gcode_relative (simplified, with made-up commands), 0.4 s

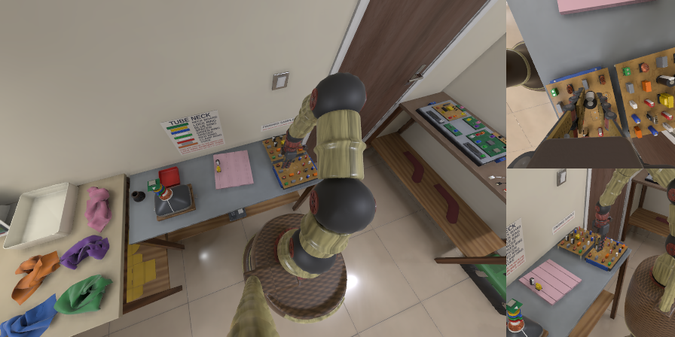R 510 -133 108, 0 1 -100, 99 -14 0, 22. Camera 42 175 1002, 47 -11 -88, -22 -97 0

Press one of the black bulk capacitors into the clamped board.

G91 G1 X-4.2 Y-26.9 Z-29.3 A0.5 B0.3 C11.3 S0.0
